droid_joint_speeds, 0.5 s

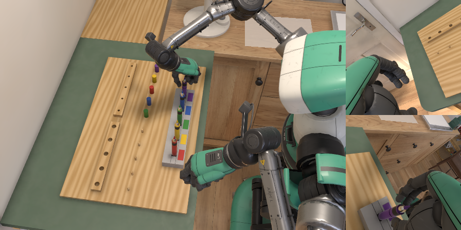R joints 136 30 -122 86 -54 115 12, 486 -199 118, 1 1 -100, -82 -57 -1, 25, tips 15 27 125, 24 66 125, 7 67 126, -10 41 66, -21 39 60. L joints 138 77 -71 132 97 -106 62, 381 249 279, -1 -1 -100, -99 -15 1, 42, tips 15 -18 124, 23 -75 125, 6 -75 125, -10 -40 66, -21 -39 59. Torso joints 149. Base. Camera 387 698 1121, 9 -59 -80, -99 -15 0

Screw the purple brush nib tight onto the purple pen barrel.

[0.26, 0.23, 0.00, 0.83, -0.95, -0.37, -1.53, 0.73, 0.000, 0.000, 0.000, 0.000, 0.000, 0.000, 0.000, 0.000, 0.000, 0.000, 0.000, 0.000, 0.000, 0.000, 0.000, -0.01, 0.01, -0.01, 0.01, -0.01, 0.01, 0.00, 0.56, 0.000, 0.000, 0.000, 0.000, 0.000, 0.000, 0.000, 0.000, 0.000, 0.000, 0.000, 0.000, 0.000, 0.000, 0.000, 0.003, 0.000, 0.000, 0.000]
